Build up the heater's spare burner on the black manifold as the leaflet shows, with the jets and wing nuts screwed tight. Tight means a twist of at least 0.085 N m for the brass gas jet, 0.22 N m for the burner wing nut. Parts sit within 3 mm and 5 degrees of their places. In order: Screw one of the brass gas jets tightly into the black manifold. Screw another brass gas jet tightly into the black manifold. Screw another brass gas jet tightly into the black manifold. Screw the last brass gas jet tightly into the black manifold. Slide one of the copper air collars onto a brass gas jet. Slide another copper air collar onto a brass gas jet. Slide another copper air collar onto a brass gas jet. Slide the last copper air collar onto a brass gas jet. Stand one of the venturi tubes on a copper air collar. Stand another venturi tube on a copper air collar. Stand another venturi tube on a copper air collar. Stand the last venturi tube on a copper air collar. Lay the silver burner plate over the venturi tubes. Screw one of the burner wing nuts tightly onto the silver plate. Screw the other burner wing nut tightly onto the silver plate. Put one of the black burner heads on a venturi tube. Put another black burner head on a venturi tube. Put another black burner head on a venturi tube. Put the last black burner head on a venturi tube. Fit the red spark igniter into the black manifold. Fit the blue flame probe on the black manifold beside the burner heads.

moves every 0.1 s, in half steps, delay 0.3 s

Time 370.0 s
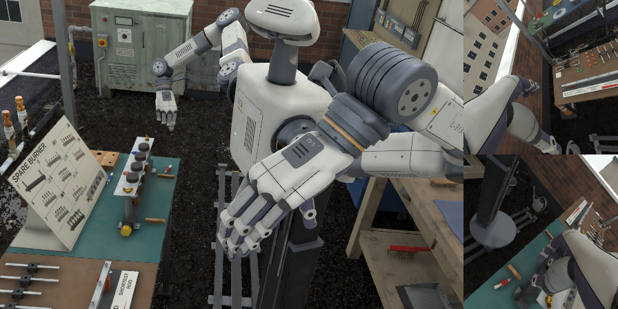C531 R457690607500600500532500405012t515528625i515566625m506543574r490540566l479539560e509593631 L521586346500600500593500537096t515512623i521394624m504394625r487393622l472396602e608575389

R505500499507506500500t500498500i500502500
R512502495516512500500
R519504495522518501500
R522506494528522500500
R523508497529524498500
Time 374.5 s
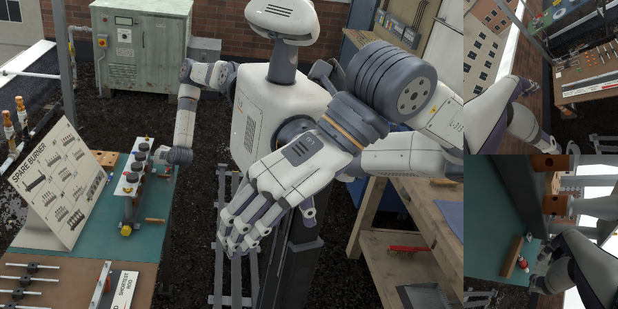C531 R456735607518566573403498526014t515526625i515568625m506543574r490540566l479539560e477639620 L521585346500600500593500537096t515512623i521394624m504394625r487393622l472396602e608575388

hold
R501510503500498500500t501505499i500498499
R500520504t501509498i501493498m500500498r500500498l500500498
R500528504500498500500t500504500i500498500m500500499r500500499l501500500
R499528502t500506498i500495499m500500498r500500498l500500499
R500522500t501510497i501490498m500500497r500500497l501500497
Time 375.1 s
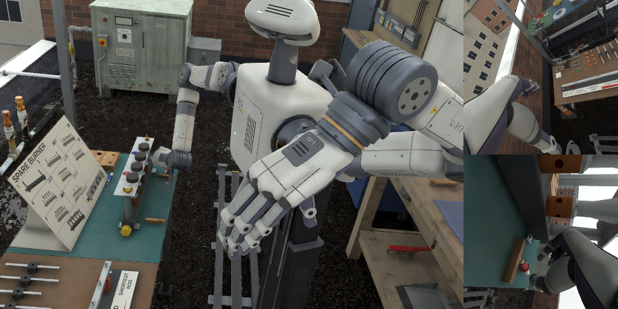C531 R455737607518564575404495527013t515527624i515567625m506543574r490540566l479539560e476643618 L521585346500600500593500537096t515512623i521394624m504394625r487393622l472396602e608575388

R500516500t500495501i499502501m500500501r500500501l500500501
R501510498i499506502
Rt500490502i499507501l500500502
Rt500495501i499503500
Ri500501500
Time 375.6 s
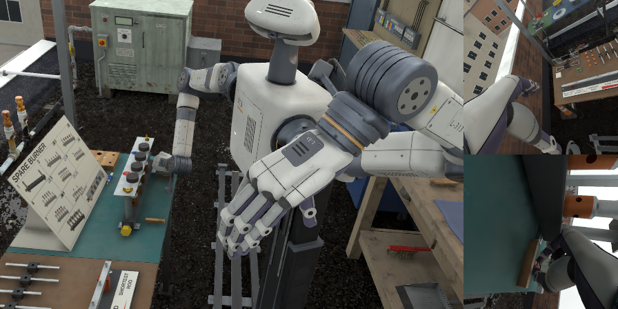C531 R455743608517564575404495526001t515536622i516560624m506543571r490540563l479539557e476647617 L521585346500600500593500537096t515512623i521394624m504394625r487393622l472396602e608575388

hold
Rt502498500
Rt502503500i500497500
Rt501505500i500496500
Ri500495500
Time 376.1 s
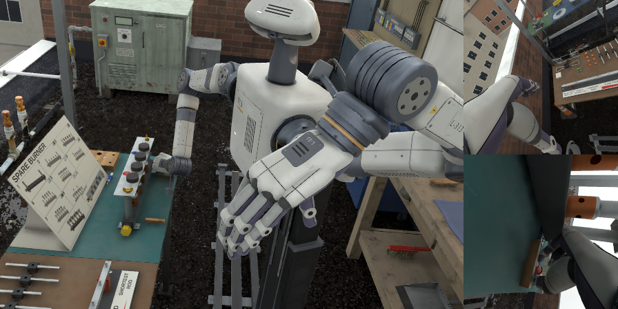C531 R455743608517564575404495526012t514527624i515566625m506544574r490540566l479539559e476648616 L521585346500600500593500537096t515512623i521394624m504394625r487393622l472396602e608575388

Rt501505500i500495500
Rt501505500i500495500
Rt501505500i501495500
Rt501501500i500497500
Rt502505498i501495498
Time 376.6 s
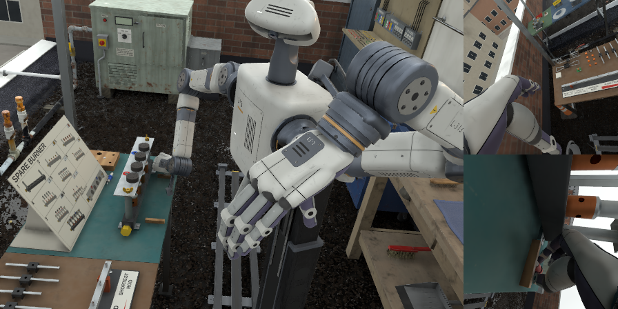C531 R455743608517564575404495526006t514532624i515561625m506543574r490540566l479539559e476648616 L521585346500600500593500537096t515512623i521394624m504394625r487393622l472396602e608575388

Rt502509497i502491497m500500497r500500497l500500498
Rt502507498i501495498l501500497
R499498502t501505499i500497499m500500497r500500497
R501480503m500500497r500500497l501501497
R502454504498498499500m500500497
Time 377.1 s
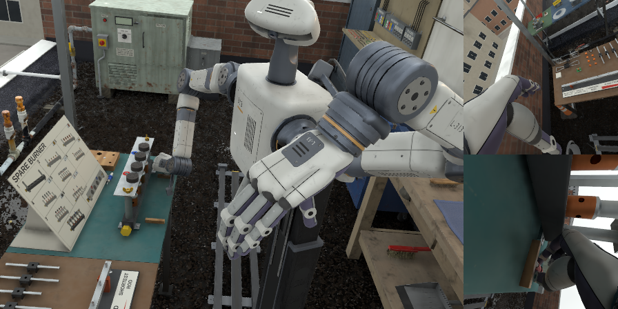C531 R455743608517564575404495526002t514534624i516558625m506544573r490540565l479539559e476648616 L521585346500600500593500537096t515512623i521394624m504394625r487393622l472396602e608575388

R513428514489496496500i501496499m500500497r500501498l500501498
R525410528475492491500
R528406532468488488500t501506498i501494498r500501499
R521408524466486487500t501507498i501493498m500500498r499501498l500501499
R501412505466486487500t501508497i501492497l500501498e556348516
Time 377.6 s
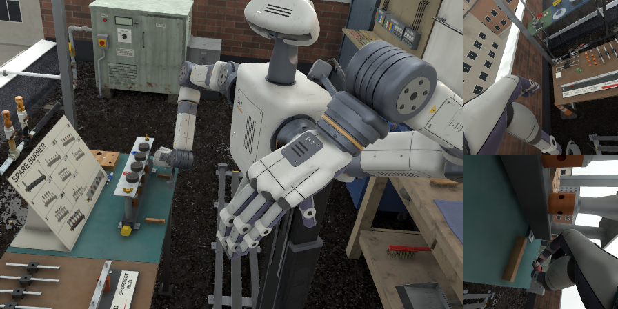C531 R456735609517566573403497525002t514534624i516558625m507544568r490540561l479540555e477639621 L521585346500600500593500537096t515512623i521394624m504394625r487393622l472396602e608575388

R484414488466486487500t501509497i501491497m500500497r500501498
R462422466466484487500t501508498i501492498r500501498l500501498
R443428451467482490500t501507498i501494498m500501498
R428436440469480494500t501505499i501495499m500501500
R423446437472480496500t501504499i501496499l500499501
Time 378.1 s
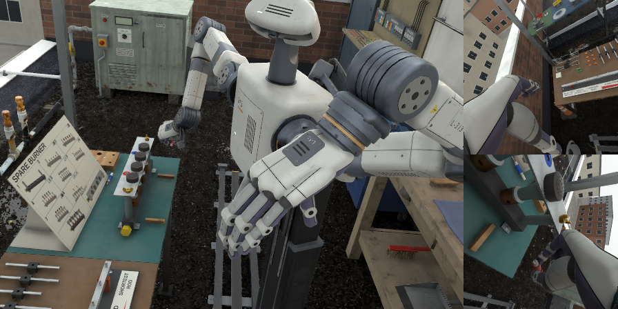C531 R459712612518583552402514511002t515534624i516558625m507544565r490542558l478541553e490599628 L522585346500600500593500537096t515512623i521394624m504394625r487393622l472396602e608575388

R419452437471480497500t501506498i501495498m500500501r500500501
R418458439473478498500t500505499i500496498
R417462436473476498500t500506499i500495498m500499501l501500501
R415464435472474500500t500504499i500496499
R419468440473472498500t501506498i501495498
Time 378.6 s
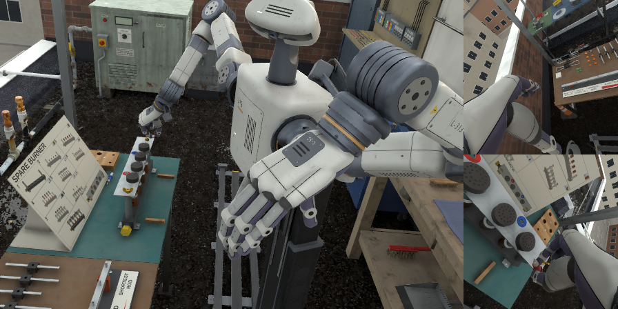C531 R441696596516594531403520489003t515534624i516558626m507545564r490542557l478541552e496585626 L521585346500600500593500537096t515512623i521394624m504394625r487393622l472396602e608575388

R426474444473470498500t501507498i501493498
R436480447474470497500t501505498i501494498m500501499l500500499
R445484452474470497500t501506498i501493498
R456488456475470495500t501504499i501496499
R467492458473470494500m500499501l500500501
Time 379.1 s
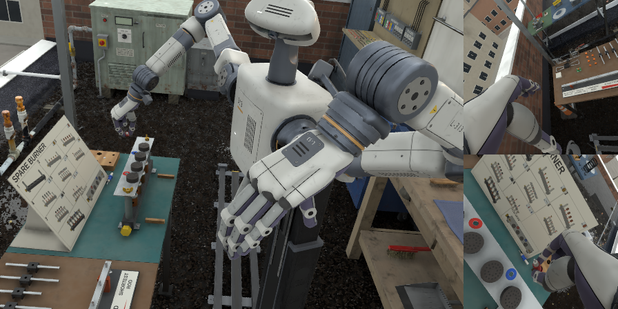C531 R419687579512599512409516461002t514534624i516558625m507544565r490542558l479541553e488587624 L521585346500600500593500537096t515512623i521394624m504394625r487393622l472396602e608575388

R476498461474468492500i500496499m500499502r500500501
R482502462476468489500
R491504463479468488500
R498506467479468488500
R505510468480468486500
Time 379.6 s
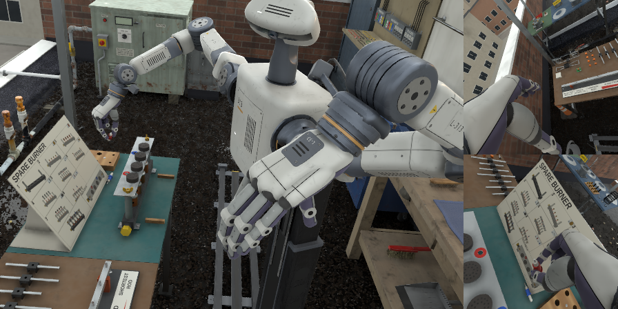C531 R408684567517598493424508436002t515534624i516558625m507544566r490542558l478541553e482605626 L521585346500600500593500537096t515512623i521394624m504394625r487393622l472396602e608575388

R511512469482468483500
R514514471483470481500
R518518473483470481500
R524520474486468480500
R529520473489468480500
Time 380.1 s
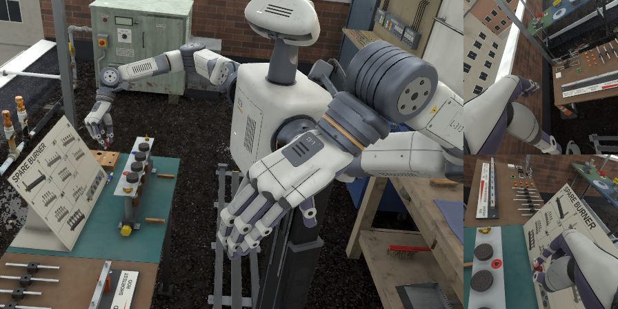C531 R409686557533593482446502416002t515534624i516559625m507544566r490542559l478541553e476626623 L521585346500600500593500537096t515512623i521394624m504394625r487393622l472396602e608575388

R531522474490468478500
R536524474490468478500
R539524476492470477500
R541524477494470478500
R534520480495474481500
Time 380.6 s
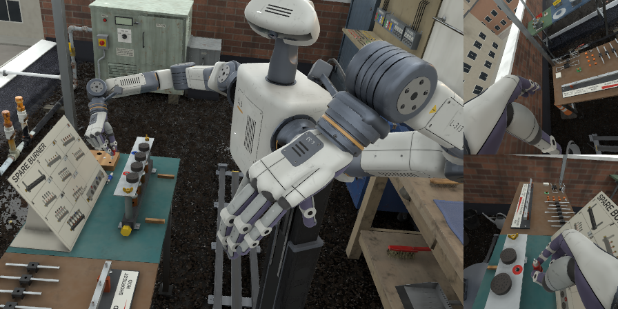C531 R416691551554583483472498404002t515534624i516559625m507544566r490542559l478541553e468642614 L521585346500600500593500537096t515512623i521394624m504394625r487393622l472396602e608575388

R527516485497480485500
R516510493498490492500
R506504497499496497500
hold
R500500500
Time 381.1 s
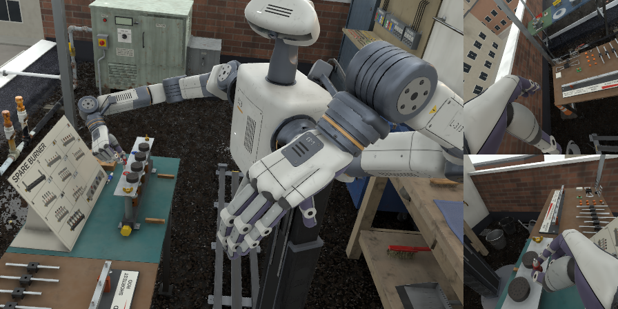C531 R426696546571571494496495400002t515534624i516559625m507544566r490542559l478541553e463651605 L521585346500600500593500537096t515512623i521394624m504394625r487393622l472396602e608575388

hold
hold
R501508498
R501514498
R501514498
R500510500
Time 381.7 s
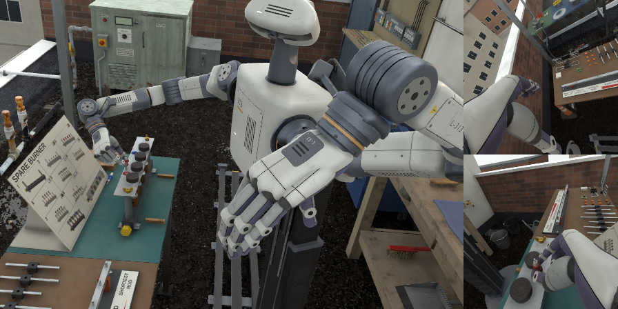C531 R427696545572570495498495400002t515534624i516559625m507544566r490542559l478541553e463652604 L521585346500600500593500537096t515512623i521394624m504394625r487393622l472396602e608575388

R500510500
R500508500
R500506500
R500502500
hold
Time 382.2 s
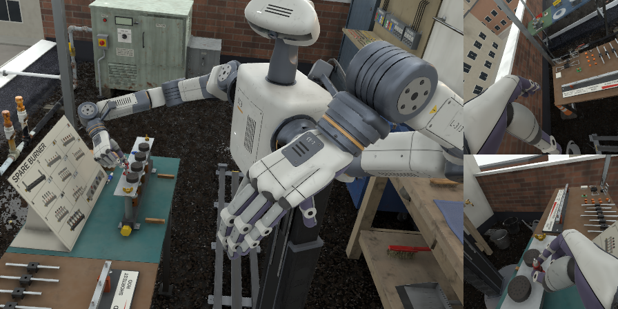C531 R427700545572570495497495400002t515534624i516559625m507544566r490542559l478541553e463653603 L521585346500600500593500537096t515512623i521394624m504394625r487393622l472396602e608575388

hold
R500502500
R500506500502500501500
R500510500
R500512500
R500512500
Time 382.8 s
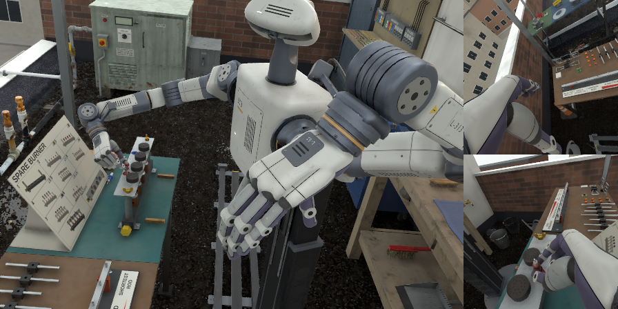C531 R427700545571570495497495400002t515534624i516559625m507544566r490542559l478541553e463653603 L521585346500600500593500537096t515512623i521394624m504394625r487393622l472396602e608575388

R500512500
R500512500
R500512500t500504499i501495498l501499501
R500508500
R500504500
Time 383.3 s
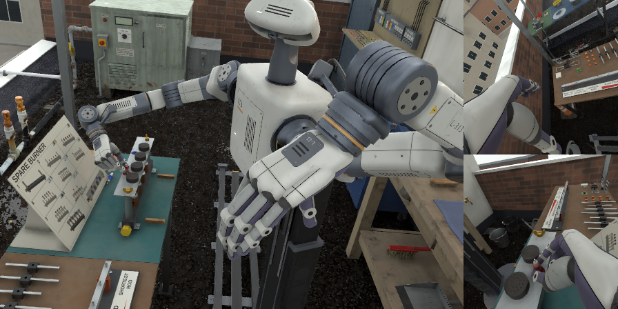C531 R427703545571570495497496400002t515534624i516559625m507544566r490542559l478541553e463655602 L521585346500600500593500537096t515512623i521394624m504394625r487393622l472396602e608575388

hold
hold
Rt499502500i500498500
R500500500t499500500i500500501
R500496500t500498500i500502500
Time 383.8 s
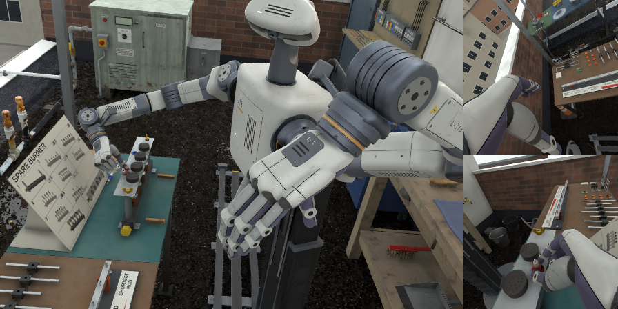C531 R427705545571570495497496400002t515534624i516558625m507544566r490542559l479540554e462655602 L521585346500600500593500537096t515512623i521394624m504394625r487393622l472396602e608575388

R502492501t500495500i500503499
R502480501i500504499
R499466502t500496500
R498446503500502500500i499503500m500500502r500500502l500500502e499472518
R497436505502506501500i499503501l500500503
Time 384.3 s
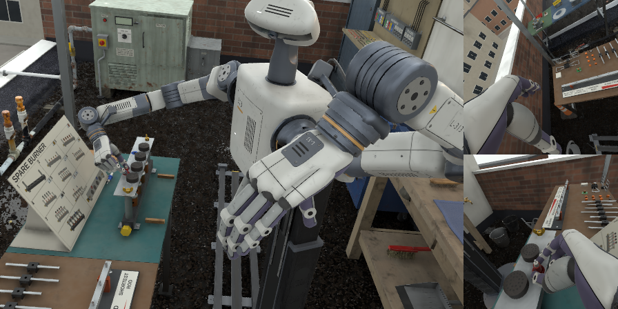C531 R427704545571570495498496400007t514530624i516561625m507544567r490542559l479540554e463655602 L521585346500600500593500537096t515512623i521394624m504394625r487393622l472396602e608575388

R492448518502514504500m500500502
R490468529503522506500t501500500m500500502r500500502
R488484537505526507500l500500502
R488490537505528507500m499500502r500500502
R487494534507528508500m499500502r500500502
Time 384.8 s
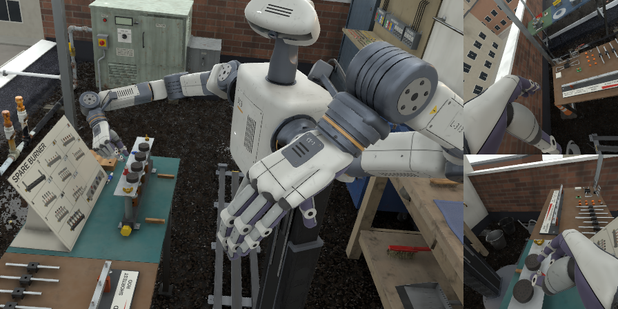C531 R426691547569572491491497400012t514528624i515566626m507544569r490542561l478540557e464648608 L521585346500600500593500537096t515512623i521394624m504394625r487393622l472396602e608575388

R487494534507528508500m500500502
R487498534507528508500m500500502r500499501l501499501
R487500534507528508500m500500502r500499501
R488502532508526507500m500500502
R488502532508526507500m500500502r500499501
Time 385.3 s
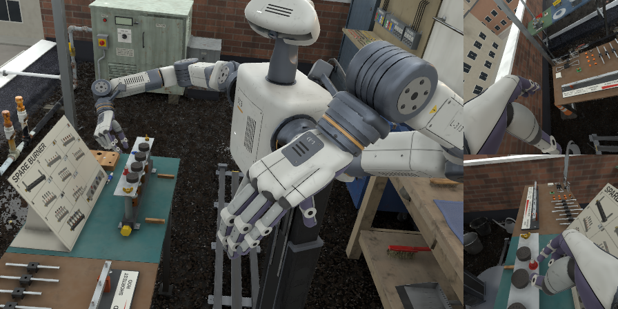C531 R422689556560577479466501406012t515528624i515566626m506544571r490542564l478540559e472638618 L521585346500600500593500537096t515512623i521394624m504394625r487393622l472396602e608575388

R488504532510528506500
R490508533510528506500r500499501
R491512532510526506500
R489516531511526504500
R489522531511526504500
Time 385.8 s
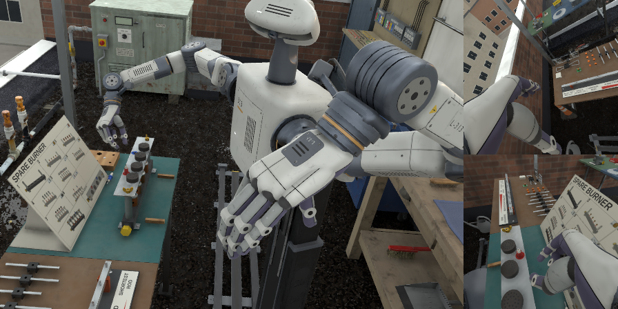C531 R418690565549583472444505417012t515528624i515566626m506543574r490541566l479539559e478624624 L521585346500600500593500537096t515512623i521394624m504394625r487393622l472396602e608575388

R489526531511526504500
R489532531511526504500
R488538530512526503500
R487542531512526503500
R485544535512526503500
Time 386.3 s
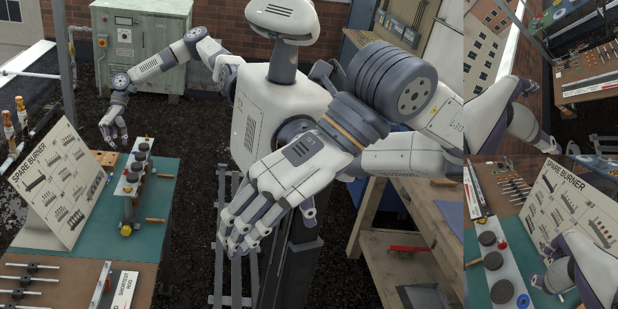C531 R415695573539587470426510434012t515528624i515566626m506543574r490540566l479539559e480612626 L521585346500600500593500537096t515512623i521394624m504394625r487393622l472396602e608575388

R481546537512528503500
R478544538512528500500
R477542540512526500500
R477540540511526502500
R475538539511526502500
